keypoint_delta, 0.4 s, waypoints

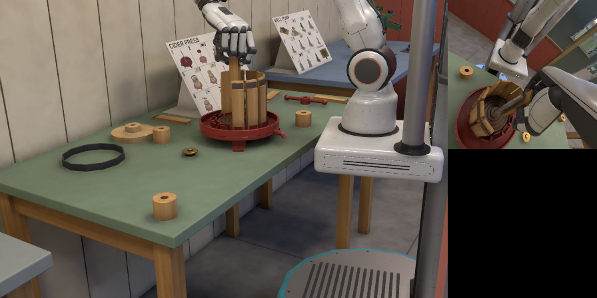R 21 310 1585, -1 100 -6, 75 -3 -67, 17, tips 24 39 155, 24 92 157, 9 63 96, -14 58 86, -31 57 78. Base. Camera 1302, -1 34 94, 100 3 0

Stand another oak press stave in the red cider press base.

R485507481509499491487500512t501506498i501495498m500500498r500501498l501501498 B500499500
